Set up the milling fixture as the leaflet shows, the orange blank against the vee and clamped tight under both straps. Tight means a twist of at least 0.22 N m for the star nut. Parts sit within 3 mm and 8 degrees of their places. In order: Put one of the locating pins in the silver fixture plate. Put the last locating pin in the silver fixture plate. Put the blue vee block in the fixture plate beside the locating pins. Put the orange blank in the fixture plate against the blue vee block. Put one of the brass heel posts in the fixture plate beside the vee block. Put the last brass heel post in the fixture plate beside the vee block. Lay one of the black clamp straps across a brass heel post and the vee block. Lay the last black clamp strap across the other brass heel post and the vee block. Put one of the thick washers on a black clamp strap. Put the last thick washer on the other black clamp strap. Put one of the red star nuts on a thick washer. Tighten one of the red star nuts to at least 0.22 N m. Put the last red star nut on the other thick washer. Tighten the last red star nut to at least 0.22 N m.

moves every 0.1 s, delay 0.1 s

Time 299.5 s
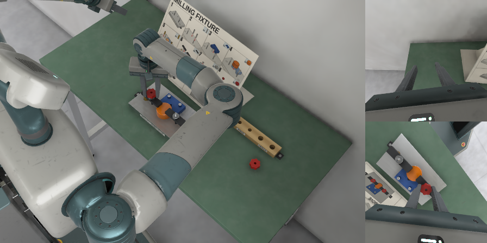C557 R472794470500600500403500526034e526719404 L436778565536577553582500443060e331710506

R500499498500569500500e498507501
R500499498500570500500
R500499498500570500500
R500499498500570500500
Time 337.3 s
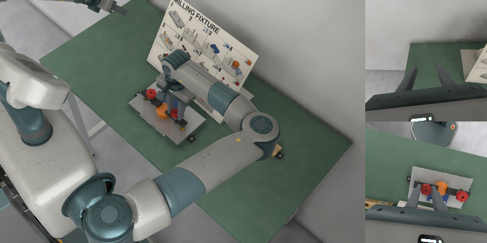C557 R494794449500600500438500578035e547721382 L436778565536577553582500443060e331710506

R500499499500575500500
R500499499500575500500
R500499499500575500500e499503501
R500499498500575500500
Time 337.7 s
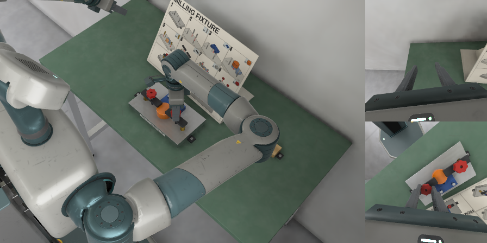C557 R494794449500600500516500599035e547723382 L436778565536577553582500443060e331710506

R500499498500575500500
R500499498500574500500
R500499498500574500500
R500499498500574500500
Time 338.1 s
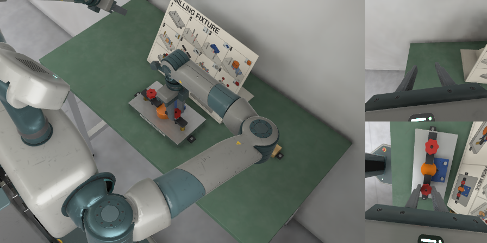C557 R495794449500600500584500555035e547725381 L436778565536577553582500443060e331710506

R500499498500575500500
R499499498500575500500
R499499498500575500500
R499499498500574500500
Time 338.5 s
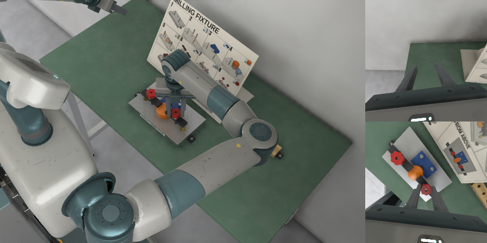C557 R495794449500600500597500475035e547728381 L436778565536577553582500443060e331710506

R499499498500574500500
R499499498500574500500
R499499498500575500500
R499499498500575500500
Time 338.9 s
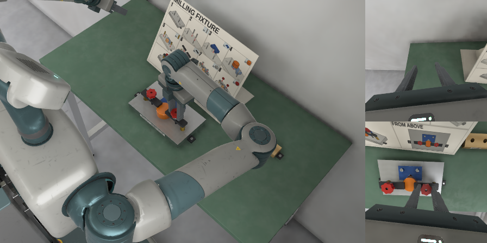C557 R495794449500600500547500412035e546732381 L436778565536577553582500443060e331710506

R499499498500575500500
R499499498500574500500
R499499498500562500500
R499499499500540500500
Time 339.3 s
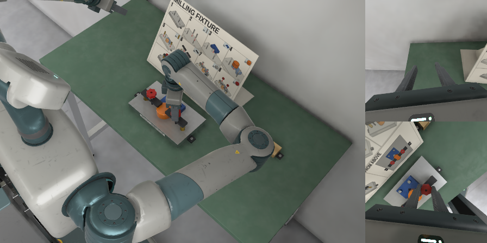C557 R495794449500600500467500406035e545737381 L436778565536577553582500443060e331710506

hold
hold
hold
hold
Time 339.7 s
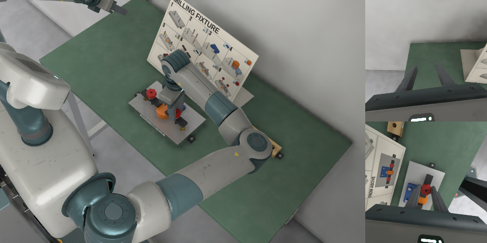C557 R495794449500600500444500417035e545738381 L436778565536577553582500443060e331710506

R499499499500500500511
hold
hold
hold
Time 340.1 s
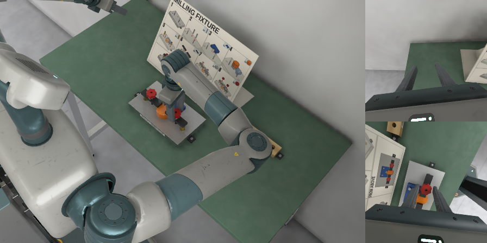C557 R494794449500600500444500417046e545738381 L436778565536577553582500443060e331710506

R500499498500496500500
R500499498500477500500
R500499498500455500500
R500499499500437500500
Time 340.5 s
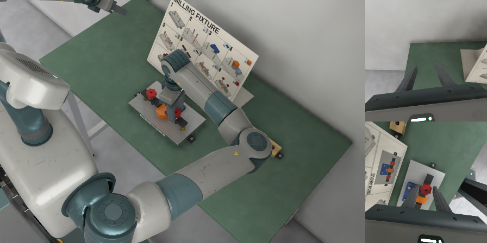C557 R494794449500600500462500408046e545736381 L436778565536577553582500443060e331710506

R500499498500429500500
R500499498500426501500
R500498499500426501500
R500499499500426501500
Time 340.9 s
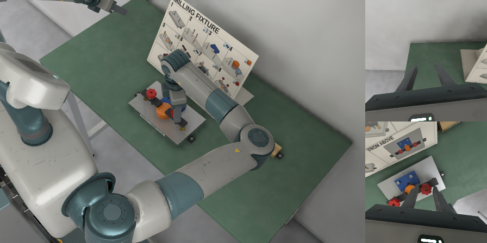C557 R495794449500600500540500408046e546732381 L436778565536577553582500443060e331710506

R500499499500426500500
R500499499501425500500
R500499498501425500500
R500499498500426500500
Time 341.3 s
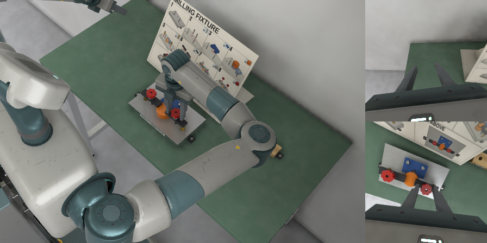C557 R495794449500600500594500467046e547729381 L436778565536577553582500443060e331710506

R500499498500426500500
R499499499500426500500
R500499499500425501500
R500499499500425500500
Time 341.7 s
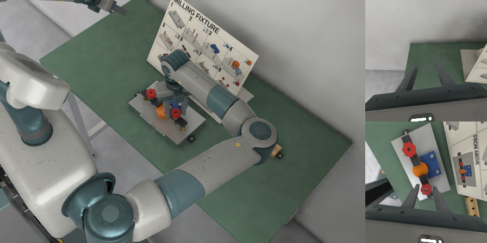C557 R494794449500600500588500547046e547725382 L436778565536577553582500443060e331710506

R500499498500426500500
R500499498500426500500
R499499498500426500500
R500499499500426500500
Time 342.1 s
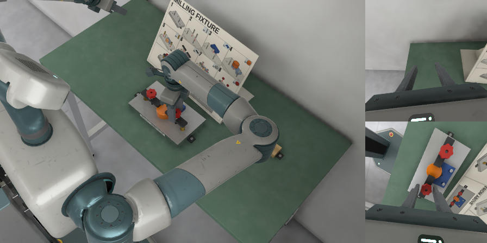C557 R494794449500600500525500597046e547723382 L436778565536577553582500443060e331710506

R500499499500426500500
R500499499500426500500
R500499499500425500500
R500499498500425500500
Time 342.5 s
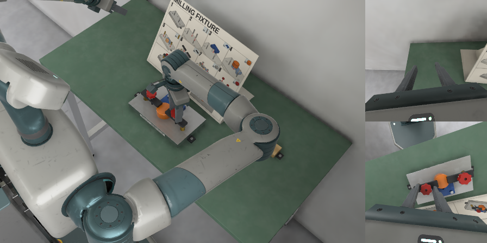C557 R495794449500600500445500584046e547720382 L436778565536577553582500443060e331710506

R500499498500425500500
R500499498500426500500
R500499499500430500500
R500499499500449500500
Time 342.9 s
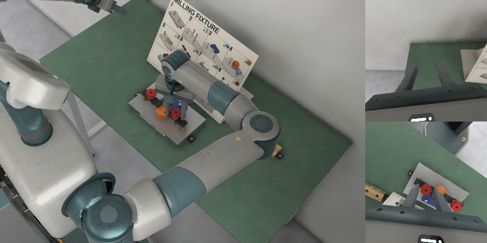C557 R495794448500600500401500517046e548718382 L436778565536577553582500443060e331710506

R500499499500471500500
hold
hold
hold
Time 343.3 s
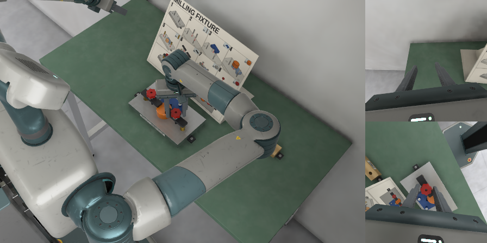C557 R495794449500600500400500492046e548718382 L436778565536577553582500443060e331710506

R499499498500500500460
R499499498500500500460
R499499499500500500464
hold
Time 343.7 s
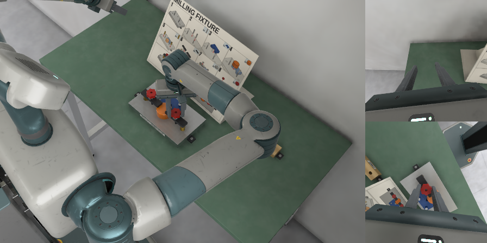C557 R495794449500600500400500491035e548718382 L436778565536577553582500443060e331710506

R499499499500504500500
R499499499500522500500
R500499498500543500500
R500499498500560500500
R500499498500567500500
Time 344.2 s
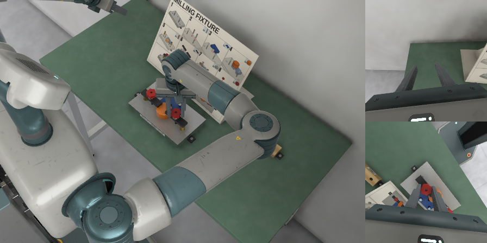C557 R495794449500600500402500518035e548719382 L436778565536577553582500443060e331710506

R500499498500570500500
R499499499500570500500
R499499499500571500500
R499499499500570500500
